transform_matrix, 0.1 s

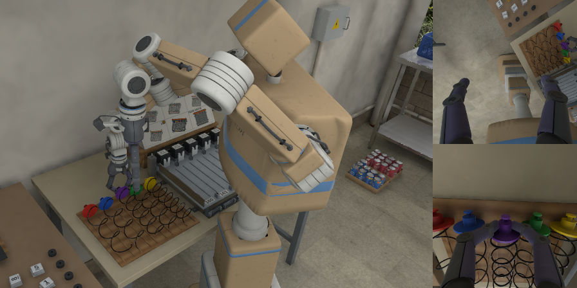R 425 -330 53, 0 0 -100, -87 -49 0, 17, tips 0 -16 145, 0 17 146. L 394 111 495, 0 0 -100, 0 -100 0, 126, tips 0 75 146, 0 -74 147. Base. Camera 438 920 1105, -24 -80 -55, -97 23 9
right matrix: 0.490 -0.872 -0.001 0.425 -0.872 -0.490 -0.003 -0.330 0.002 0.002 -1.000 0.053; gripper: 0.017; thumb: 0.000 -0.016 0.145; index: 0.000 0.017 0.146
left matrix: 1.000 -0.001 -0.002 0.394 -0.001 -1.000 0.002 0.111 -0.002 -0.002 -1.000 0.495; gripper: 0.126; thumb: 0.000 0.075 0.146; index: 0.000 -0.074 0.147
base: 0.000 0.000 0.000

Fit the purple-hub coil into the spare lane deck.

right matrix: 0.491 -0.871 -0.002 0.425 -0.871 -0.491 -0.001 -0.330 0.000 0.002 -1.000 0.100; gripper: 0.002; thumb: 0.000 0.018 0.124; index: 0.000 -0.031 0.111
